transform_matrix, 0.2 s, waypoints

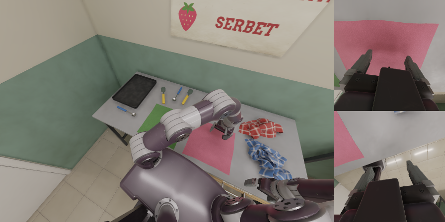R 251 -330 896, 0 0 -100, 0 -100 0, 94. L 463 -73 843, 0 0 -100, 0 -100 0, 94. Base. Head 35 55. Camera 1 38 1568, 47 33 -82, 57 -82 0
right matrix: 1.000 0.000 -0.002 0.251 0.000 -1.000 0.003 -0.330 -0.002 -0.003 -1.000 0.896; gripper: 0.094
left matrix: 1.000 0.000 -0.002 0.463 0.000 -1.000 0.003 -0.073 -0.002 -0.003 -1.000 0.843; gripper: 0.094
base: 0.000 0.000 0.000
head: 0.611 0.959

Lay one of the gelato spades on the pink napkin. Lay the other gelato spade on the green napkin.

right matrix: 1.000 0.000 -0.001 0.251 0.000 -1.000 0.004 -0.331 -0.001 -0.004 -1.000 0.896
left matrix: 1.000 0.000 -0.001 0.463 0.000 -1.000 0.003 -0.074 -0.001 -0.003 -1.000 0.843
base: 0.004 0.016 0.008
head: 0.608 0.959
